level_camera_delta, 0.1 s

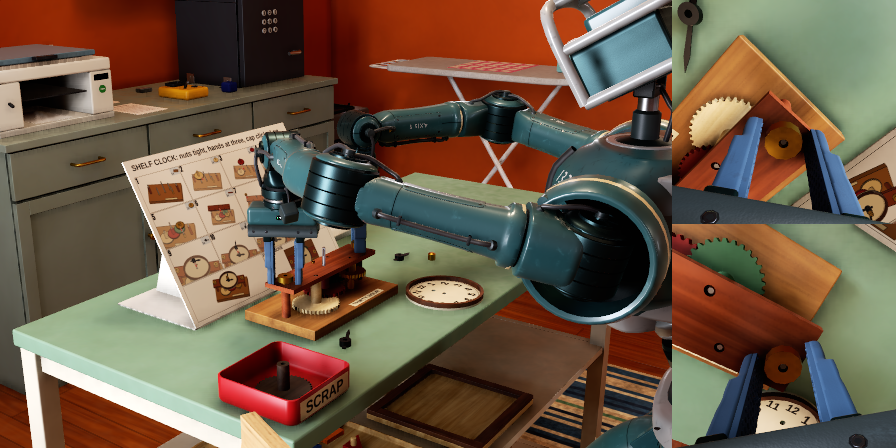R 39 513 1509, 0 100 0, -10 0 99, 33. L -85 512 1339, 0 100 -1, -100 0 7, 33. Base. Camera 604, 0 30 95, 100 0 0

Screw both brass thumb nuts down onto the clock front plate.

R500500500500499500500 L500499500500498500500 B500500500
